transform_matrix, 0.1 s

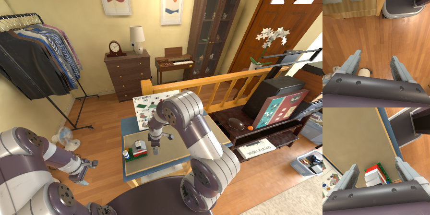R 353 -92 162, 1 1 -100, -95 31 -1, 94. L 321 328 101, -1 0 -100, -96 27 1, 76. Base. Camera 20 -24 821, 69 -21 -69, -29 -96 0
right matrix: -0.309 -0.951 0.010 0.353 -0.951 0.310 0.013 -0.092 -0.016 -0.005 -1.000 0.162; gripper: 0.094
left matrix: -0.266 -0.964 -0.006 0.321 -0.964 0.266 -0.003 0.328 0.005 0.005 -1.000 0.101; gripper: 0.076
base: 0.000 0.000 0.000

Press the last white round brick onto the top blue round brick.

right matrix: -0.309 -0.951 0.005 0.348 -0.951 0.309 0.003 -0.102 -0.005 -0.004 -1.000 0.155
left matrix: -0.267 -0.964 -0.006 0.322 -0.964 0.267 -0.003 0.328 0.005 0.005 -1.000 0.101
